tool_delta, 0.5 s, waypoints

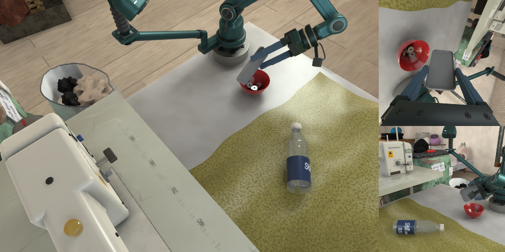R 167 631 649, -85 52 -2, -48 -80 -35, 69. Camera 1442, -8 83 55, 100 9 0

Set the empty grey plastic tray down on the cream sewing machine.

R601616577514515568490
